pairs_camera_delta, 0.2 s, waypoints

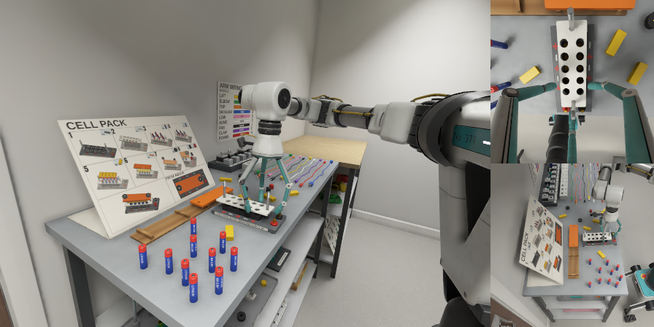R 47 119 614, -7 97 25, 86 -7 50, 74, tips 0 -43 199, 38 22 200, -37 21 199. Base. Camera 325, 5 -96 -27

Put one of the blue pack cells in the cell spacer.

position x=+1 y=-13 z=-4 grip=+1 thumb thumb_x=+0 thumb_y=+0 thumb_z=+0 index index_x=+0 index_y=+0 index_z=+0 middle middle_x=+0 middle_y=+0 middle_z=+0 | base forward=+0 left=+0 turn_left=+0.0
